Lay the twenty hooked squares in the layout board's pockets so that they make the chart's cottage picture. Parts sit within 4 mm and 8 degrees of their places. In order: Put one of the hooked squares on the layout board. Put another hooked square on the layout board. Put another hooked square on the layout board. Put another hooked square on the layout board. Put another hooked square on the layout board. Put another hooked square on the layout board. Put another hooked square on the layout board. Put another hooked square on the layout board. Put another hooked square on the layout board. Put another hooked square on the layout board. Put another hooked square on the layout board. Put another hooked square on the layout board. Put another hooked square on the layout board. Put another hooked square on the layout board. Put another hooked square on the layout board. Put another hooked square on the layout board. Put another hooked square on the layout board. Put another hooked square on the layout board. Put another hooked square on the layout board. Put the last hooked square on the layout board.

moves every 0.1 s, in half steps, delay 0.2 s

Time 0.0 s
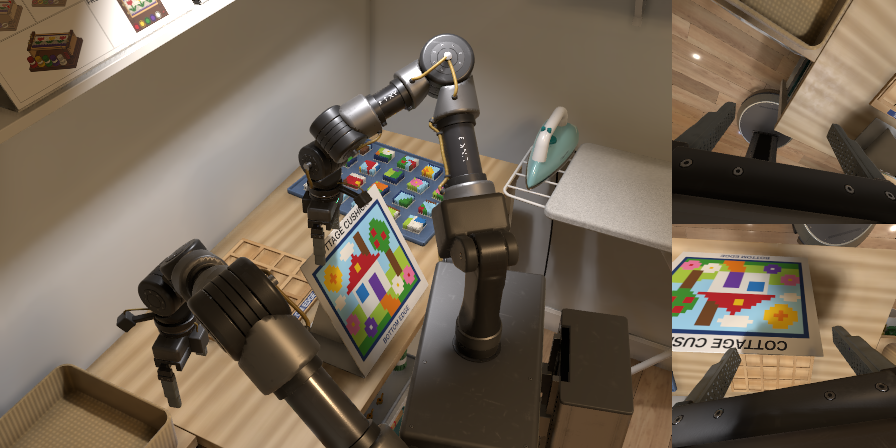C537 R491755566500600500476500403110e549662580 L430758481500600500525500597110e467665427

hold
R500496500 L500496500
R500486500e500486500 L500486500e500486500
R500472500e500472500 L500472498e500470500
R500456498e500458500 L500456498e500456500
R500446498e502452498 L500446498e502450498
R500440498e505448497 L500440500e502448498
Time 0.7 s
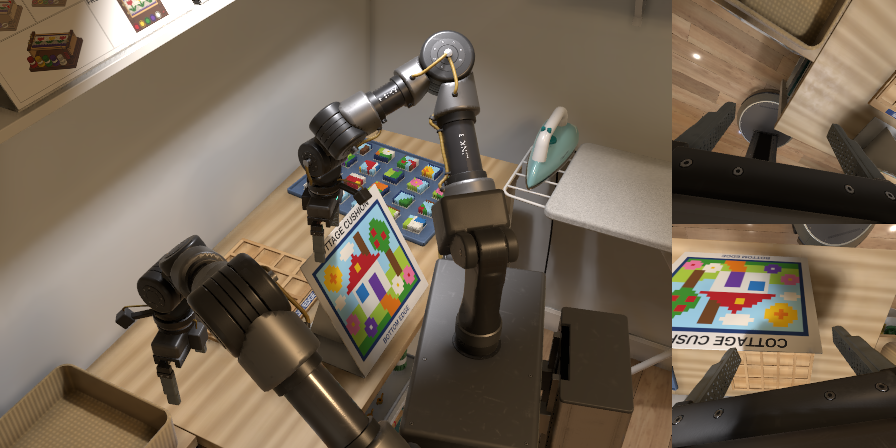C537 R491752567500600500476500403110e549660580 L430756481500600500524500597110e467662427

R500448500e502450498 L500448500e502452498
R500454500e500452498 L500454500e500454500
R500456500e500454500 L500456500e500454500
R500454500e500454500 L500454500e500454500
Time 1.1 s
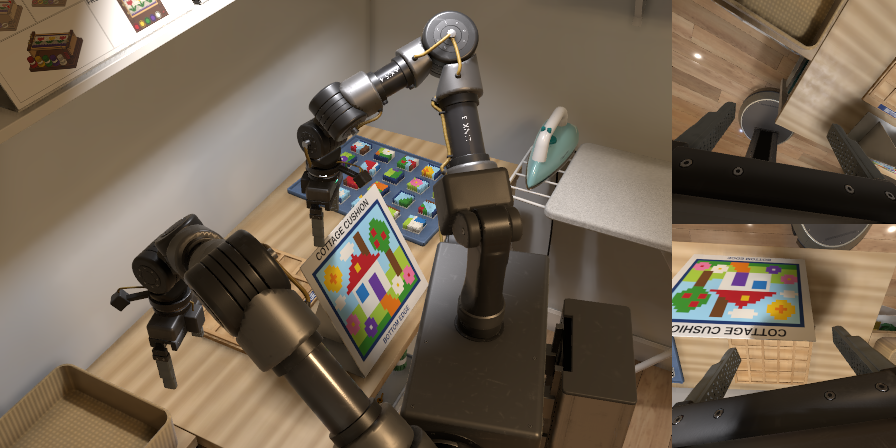C537 R491742566500600500476500403110e549650580 L430745481500600500524500597110e468653427

R500454500e500456500 L500454498e500454500
R500456500e500456500 L500456498e500456500
R500454498e500454500 L500454500e500456500
R500456498e500456500 L500456500e498456500
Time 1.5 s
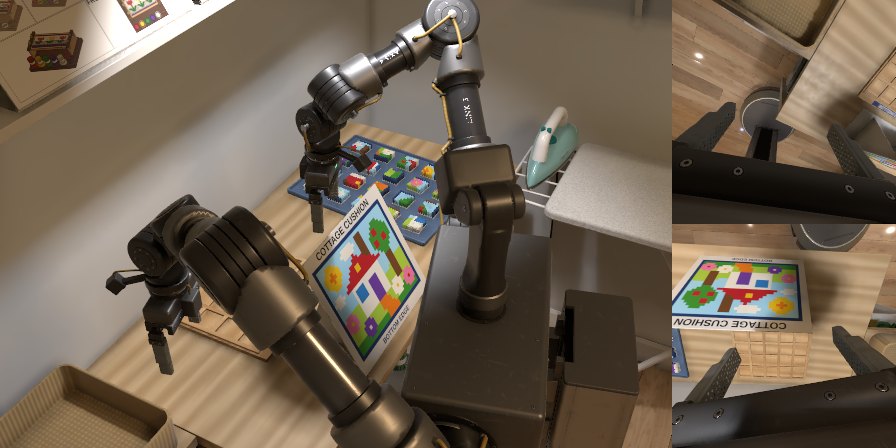C537 R491733567500600500476500403110e549641580 L430736481500600500524500597110e468644427

R500456500e500456500 L500456500e500456500
R500458500e500456502 L500458498e500456500
R500464500e497458504 L500464500e498458502
R500476498e495468505 L500476500e496468501
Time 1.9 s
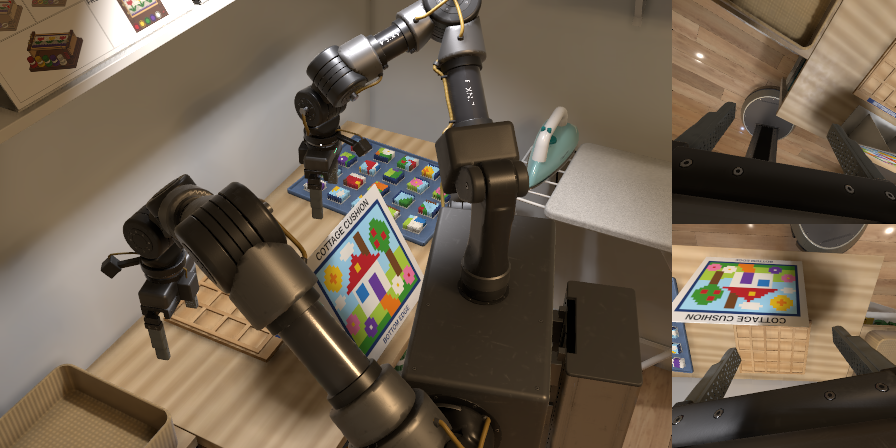C537 R491724566500600500476500403110e549632580 L430728481500600500524500597110e468635427

R500490500
R500498500
hold
hold
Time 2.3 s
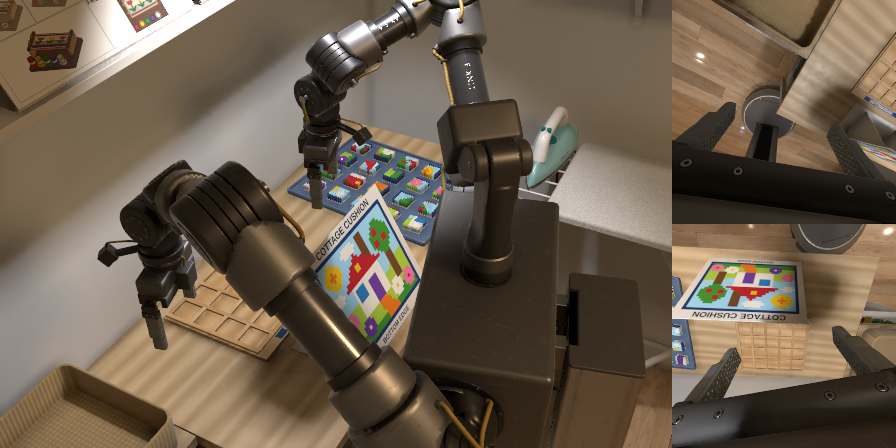C537 R491719566500600500476500403110e548626581 L430723481500600500524500597110e467629427

hold
hold
B500500503
B500500509
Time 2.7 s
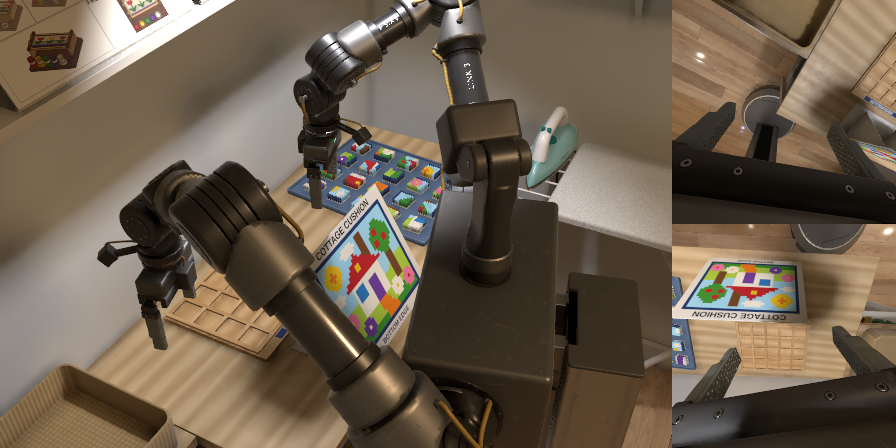C537 R491719566500600500476500403110e549626580 L430723481500600500524500597110e467629427

B500500518
B500500527
L499500496 B500500536
R497498495 B500500543
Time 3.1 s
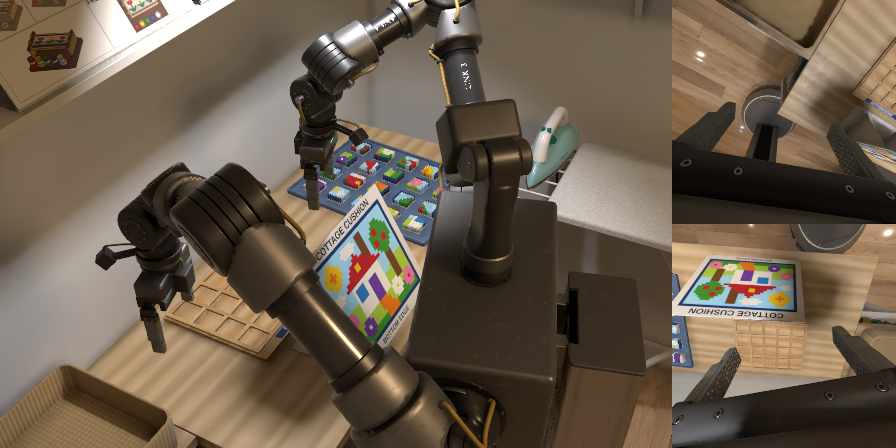C537 R488719565500600500478500402110e545626580 L429723478500600500522500598110e468629425

L499498496 B500500550
B500500557
B500500563
L501500498 B500500570
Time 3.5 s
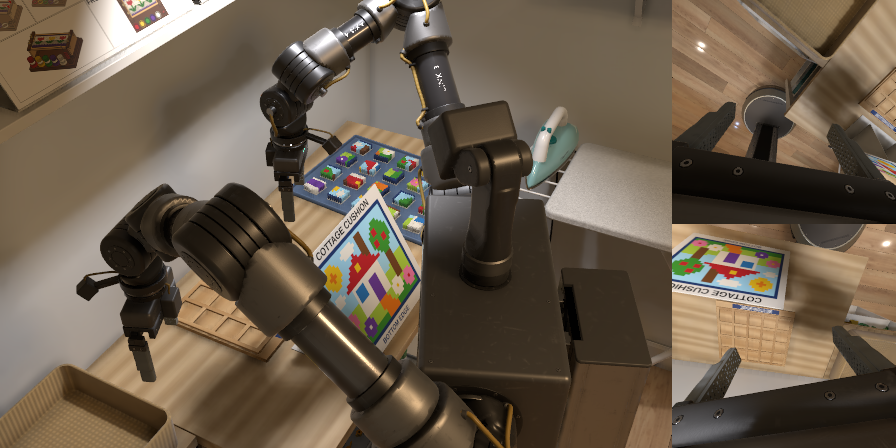C537 R474719555500600500490500401110e529626577 L426723462500600500510500599110e470629414

R499500497 B500500574
L500500496 B500500578
B500500581
R501498498 B500500585
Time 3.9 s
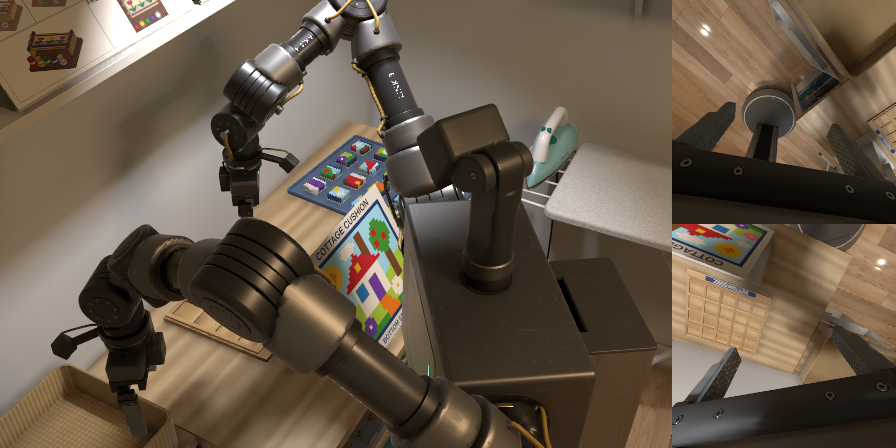C537 R454719537500600500509500400110e504626569 L425723436500600500491500600110e478629398

B500500586
B500500589
B500500588
B500500588
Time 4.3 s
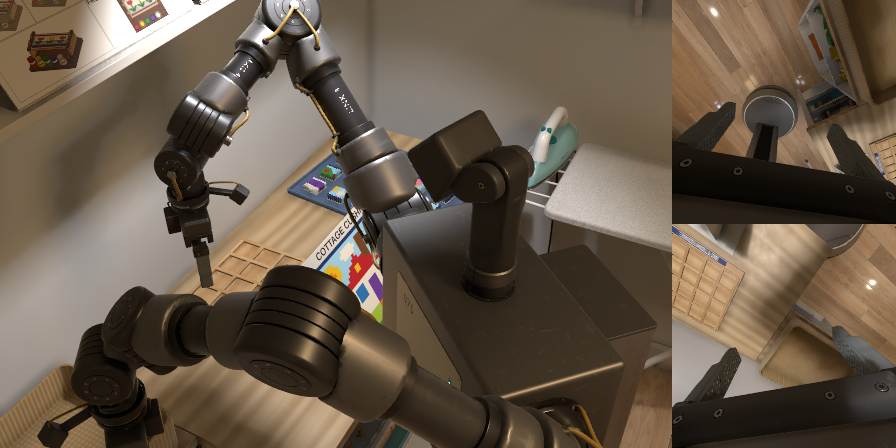C537 R434719509500600500533500405110e475626552 L430723404500600500468500595110e491629380

B500500585
B500500584
B500500580
B500500576
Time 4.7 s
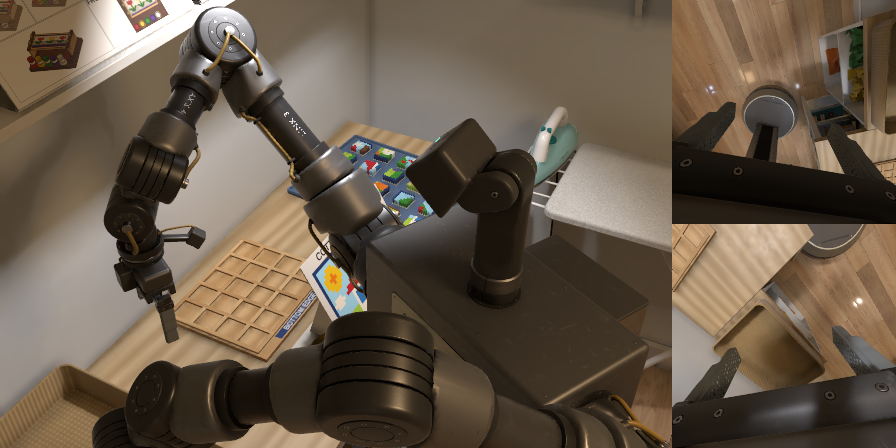C537 R421719472500600500558500418110e446626521 L446723370500600500442500582110e514629362

B500500573
B500500567
B500500560
B500500553
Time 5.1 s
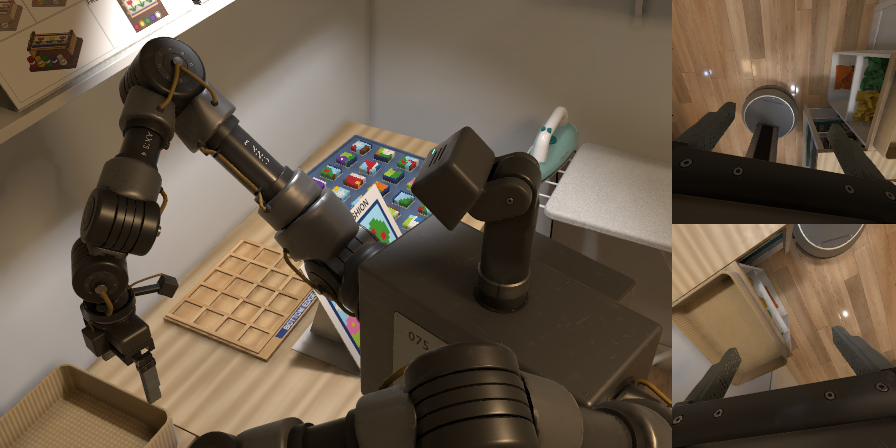C537 R419719441500600500574500433110e432626496 L465723348500600500426500567110e532629354

B500500547
R499500504 B500500539
L498500502 B500500531
B500500523
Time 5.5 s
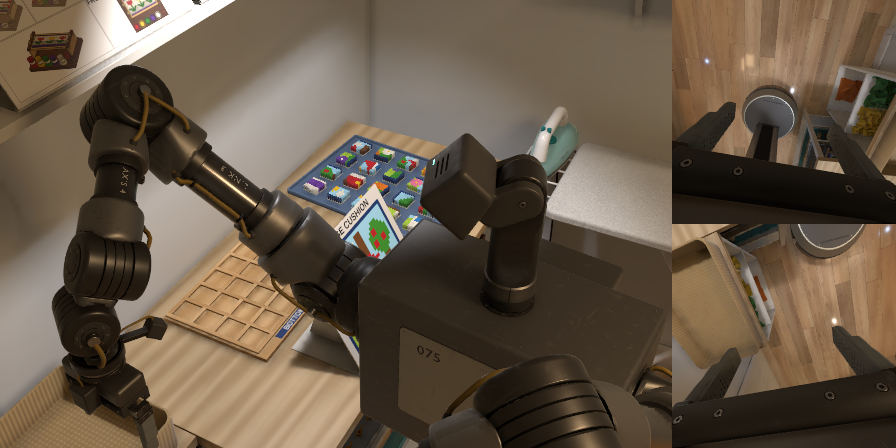C537 R420719423500600500582500443110e427626482 L479723336500600500418500557110e542629352

B500500515
R500500504 L498498502
hold
hold
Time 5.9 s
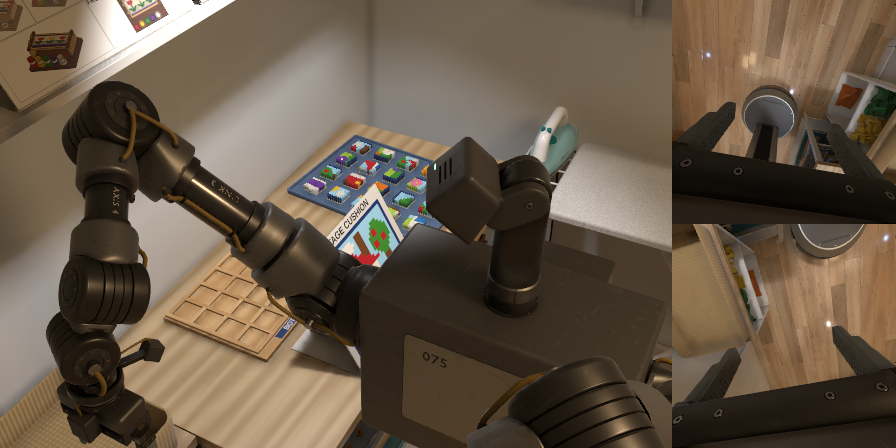C537 R422719413500600500586500449110e425626472 L487723331500600500414500551110e549629351

L500500502
hold
hold
hold
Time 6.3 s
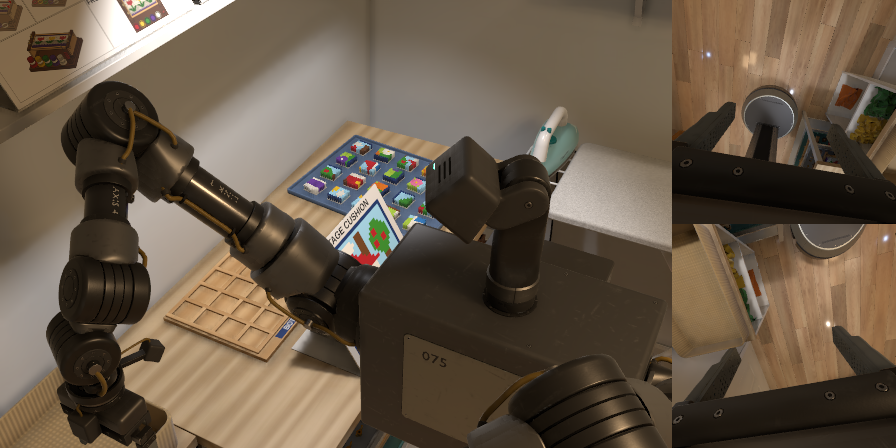C537 R422719413500600500586500449110e425626473 L487722331500600500414500551110e549629351

B498500500
B493500500
B485500501
B477500502
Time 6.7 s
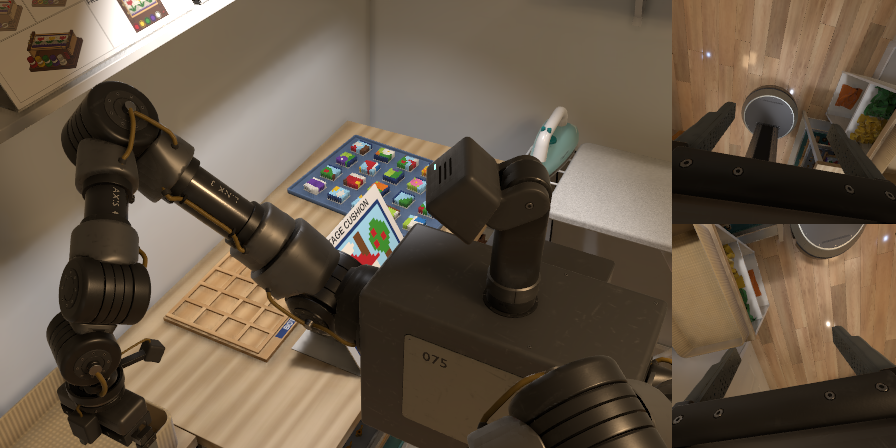C537 R422719413500600500586500449110e425626473 L487723331500600500414500551110e549629352

B469500502
B461500502
B454500502
B448500503
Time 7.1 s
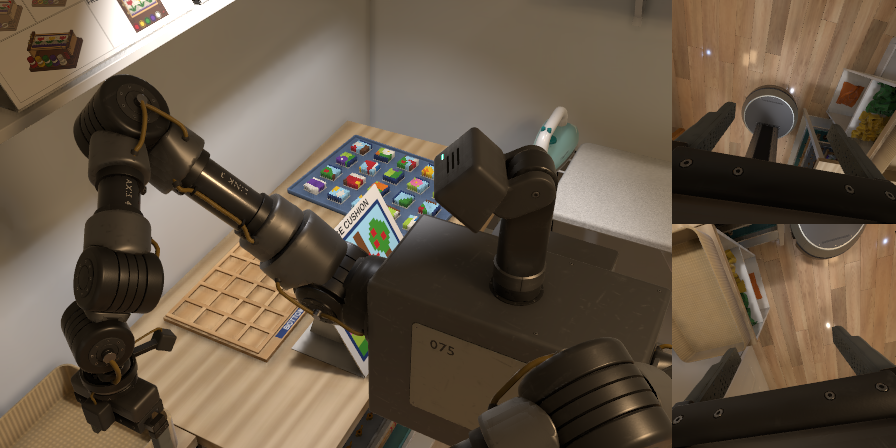C537 R426720420500600500586500450110e429626480 L491723338500600500414500551110e553629359

B443500504
B438500504
B433500504
B429500504
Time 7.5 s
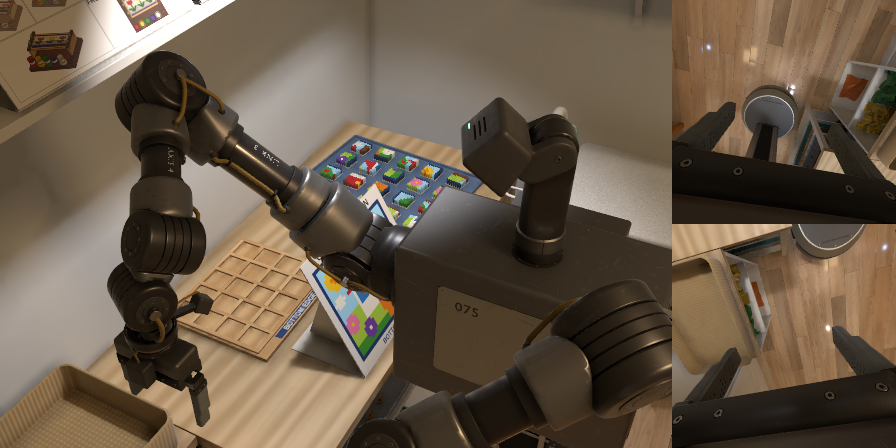C537 R437719437500600500587500450110e439626497 L502723355500600500413500550110e565629377

B427500504
B424500504
B424500504
B425499505
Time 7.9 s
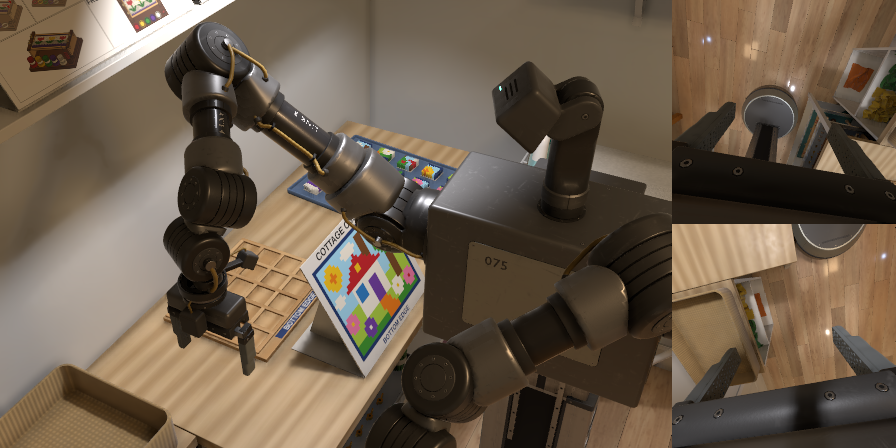C537 R452719461500600500587500451110e453626520 L518723380500600500413500549110e580629402

B426499505
B429500503
B431500501
B434500503
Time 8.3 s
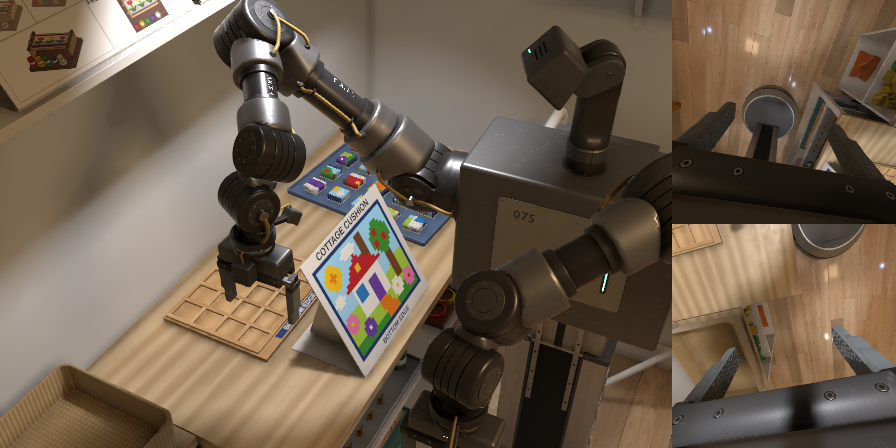C537 R467719486500600500588500453110e468626545 L535722406500600500412500548110e596629429

B439500504
B445500503
B451500503
B458500502
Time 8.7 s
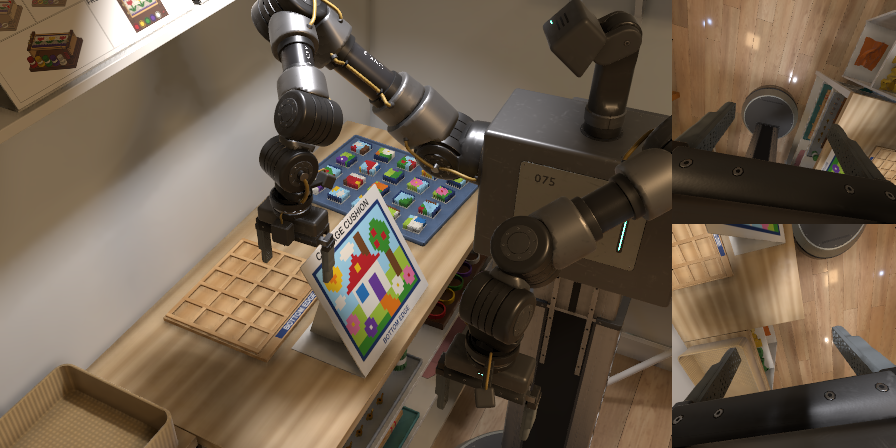C537 R481719510500600500588500453110e481626569 L549722430500600500412500547110e610629453

B465500502
B472500502
B480500501
B488500500
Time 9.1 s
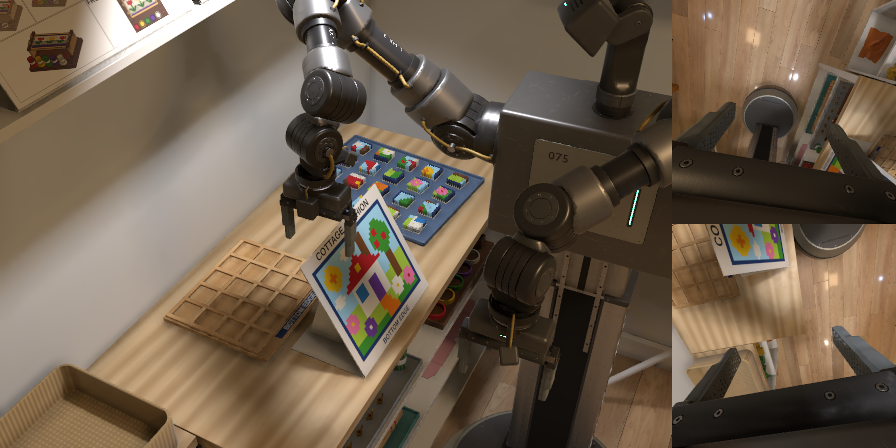C537 R490719525500600500589500454110e489626584 L558722446500600500412500547110e619629469

B496500498
B501500491
B503500480
R498502500 B504500468
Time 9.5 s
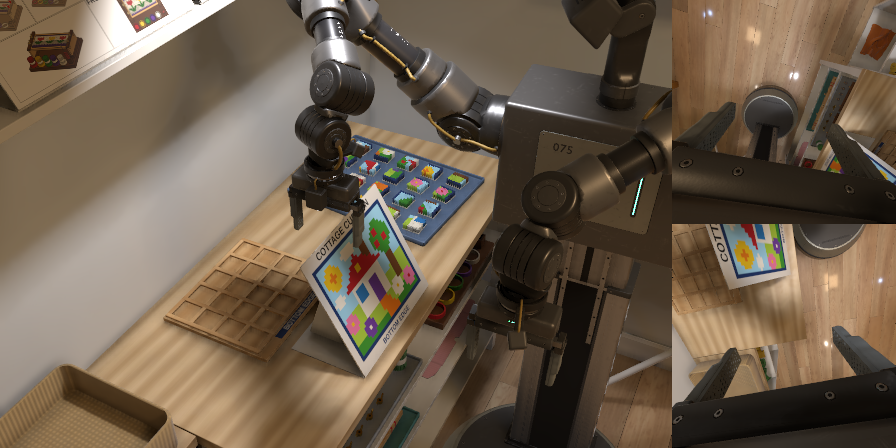C537 R492719530500600500589500454110e492626589 L561722451500600500411500546110e622629474

R498500506 L497498506 B506500456
B507500446
R499500504 B508499437
R498500502 B509499430
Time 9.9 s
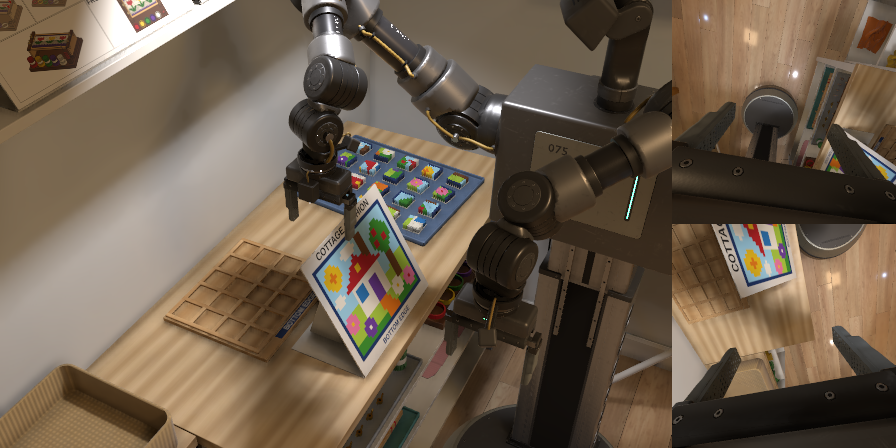C537 R489719538500600500585500447110e493626598 L551723454500600500415500553110e613629473

B510499424
L500500500 B511499421
B511499419
B511499417
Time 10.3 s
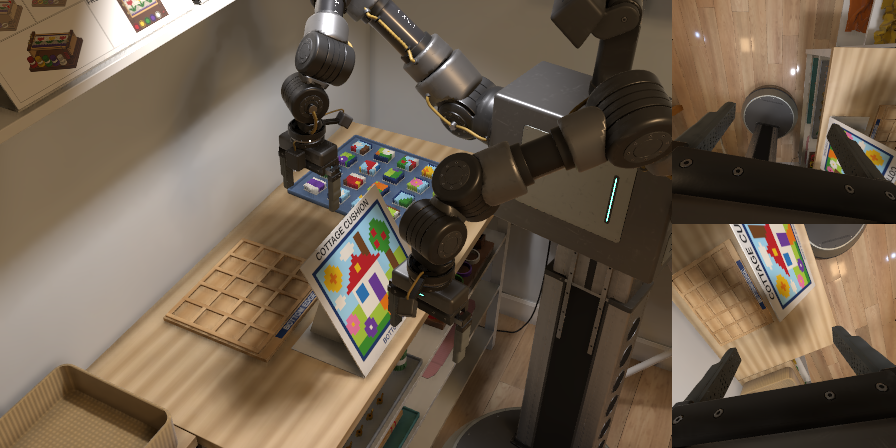C537 R484719564500600500573500431110e500627621 L528723469500600500428500569110e593629475

B511499418
L501500502 B510499422
B510499427
B509499432
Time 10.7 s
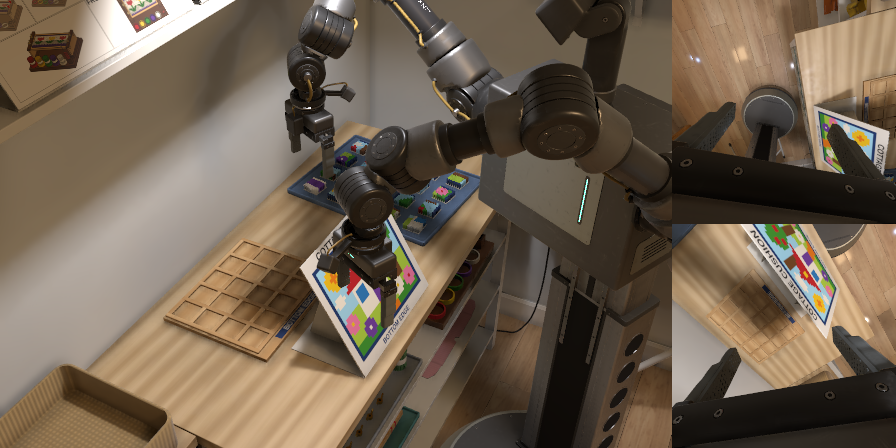C537 R484719594500600500555500416110e514627646 L505723491500600500446500584110e570629481

L502498499 B508499441
B506499449
B505500460
R501498496 L501500496 B504500471
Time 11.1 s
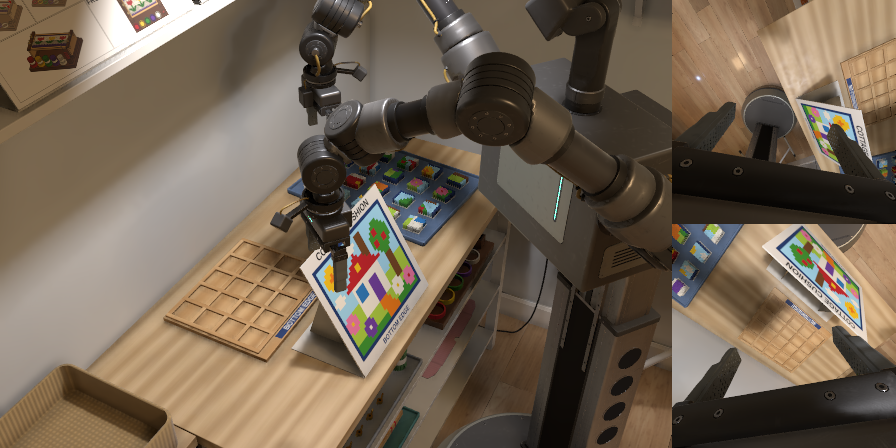C537 R491719618500600500537500407110e530627663 L490723514500600500463500593110e552629491

L503500494 B502500484
R498500493
hold
hold
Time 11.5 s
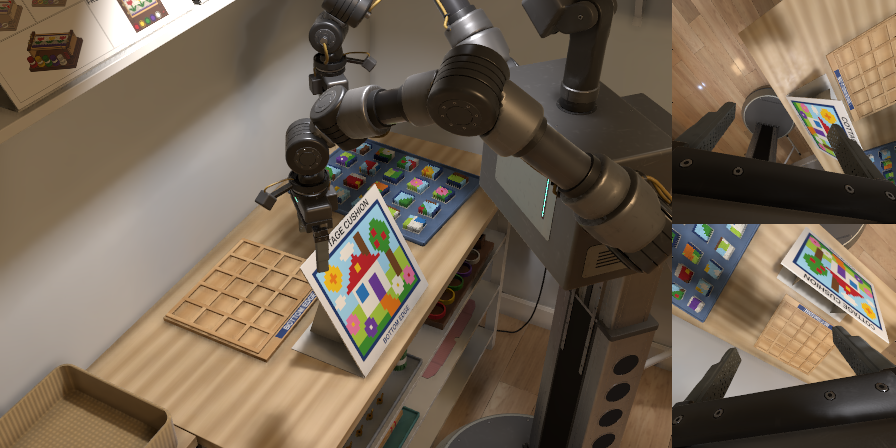C537 R495719629500600500528500404110e538626670 L486723524500600500472500596110e545629497

hold
hold
hold
R500500503
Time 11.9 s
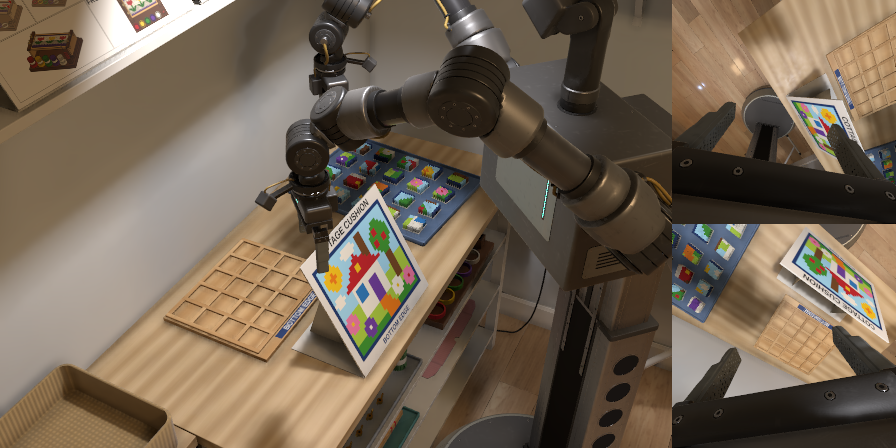C537 R495719628500600500528500404110e537626670 L486723524500600500472500596110e545629497

R499502507
R497506519500500503500
R498514533500502506500e513508519
R498520548500502506500e520510525
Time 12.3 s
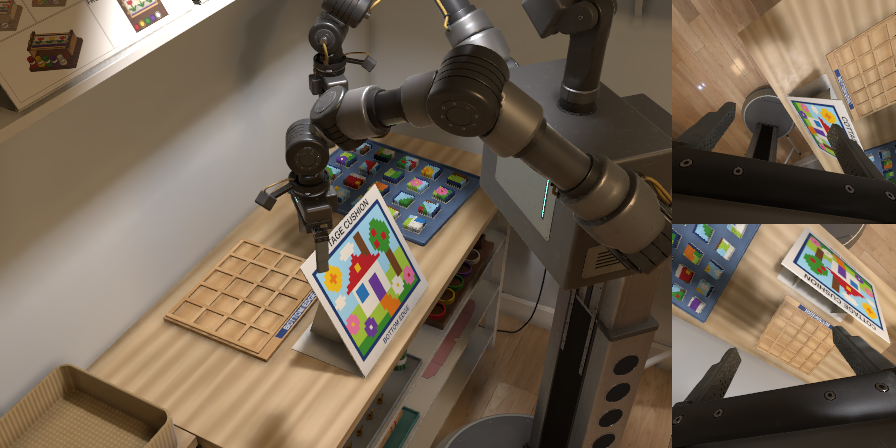C537 R495720629500600500528500404110e538627670 L486723524500600500472500596110e545629497

R499526560500502506500e524514531
R501534569500500506500e527524539
R507540577502500507500e530528545
R512550584505500507500e532534549
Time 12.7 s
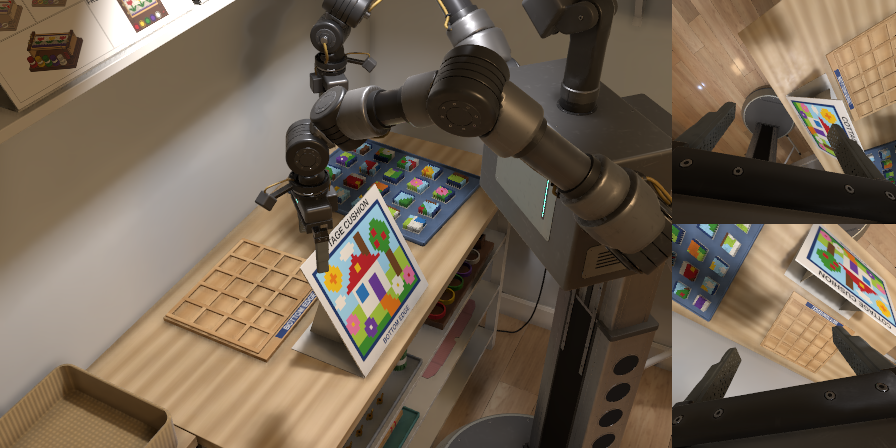C537 R494723637497600500527501404110e541629675 L486723524500600500472500596110e545629496

R519558588505498507500e532542551
R529570589505496504500e534548553
R538578585506494502500e534552553
R546586579506492500500e531558550
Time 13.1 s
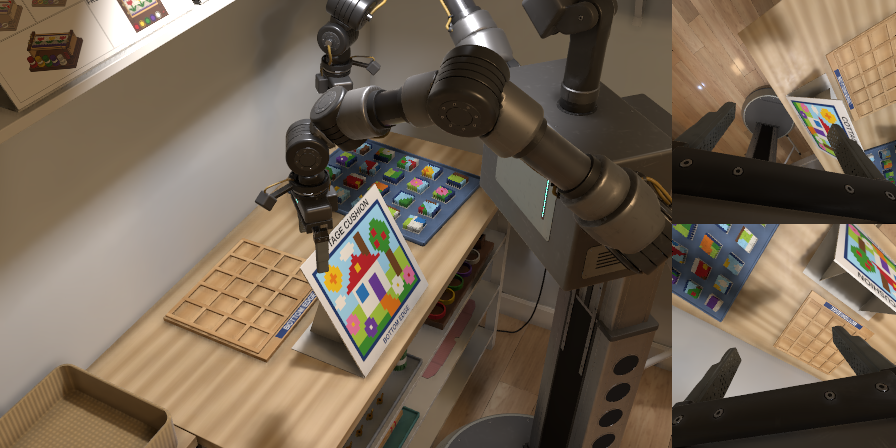C537 R496733653492600501528503404110e547636684 L486723524500600500472500596110e545629496

R553594570507490498500e529566549
R561600561505488497500e527570545
R567604547505484494500e523574541
R572606536507480492500e517578538
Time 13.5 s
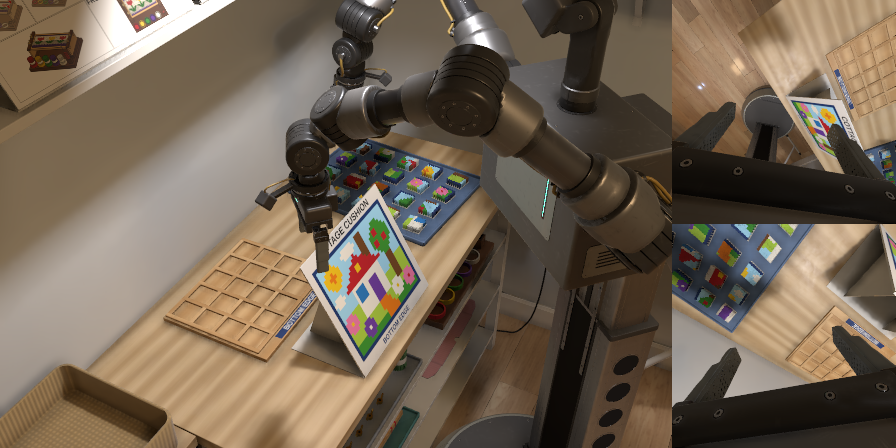C537 R504749668492600504533506406110e553647695 L486723524500600500472500596110e545629496

R575604523506476490500e510580532
R575600511506472490500e506578526
R574596503505470488500e503578521
R573588494505470488500e497574516
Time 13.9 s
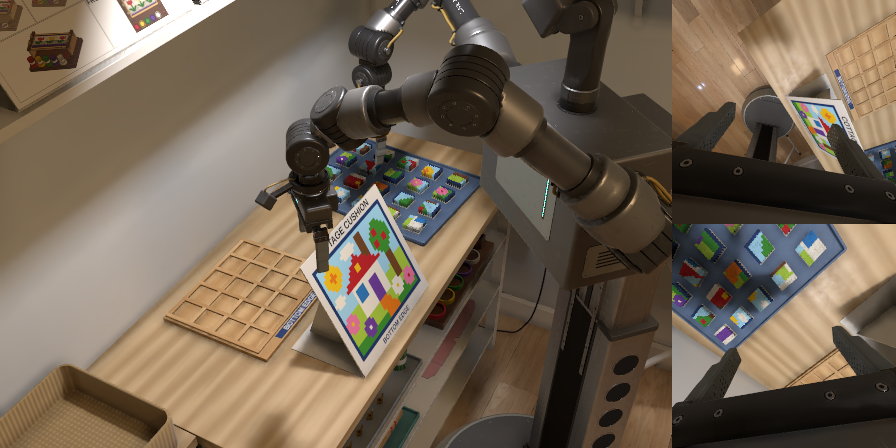C537 R518770676496600506545507411110e557662702 L486722524500600500472500596110e545629496

R567578489505470488500e495570512
R564570487505468488500e489568506
R558562484505468488500e490560505
R551550486503470490500e486550501
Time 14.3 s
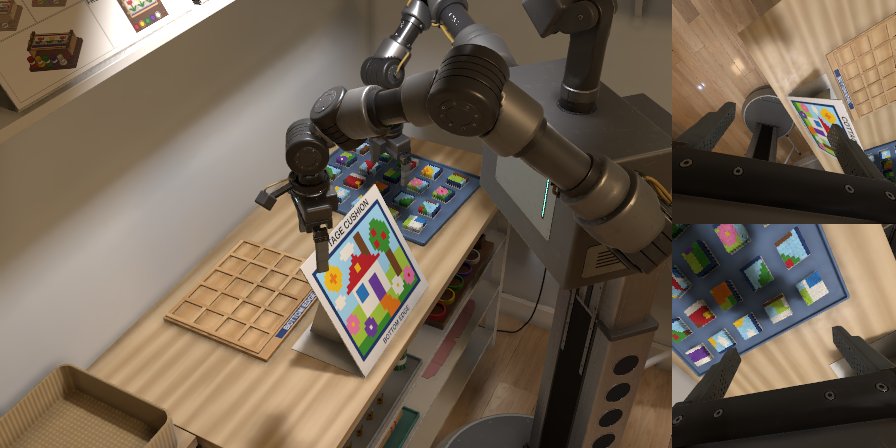C537 R532787676502600509562506422110e557676705 L486723524500600500472500596110e545629496

R544542485502472491500e486544501
R537534487502474491500e487536497
R530528489501478493500e490530499
R525520492502482494500
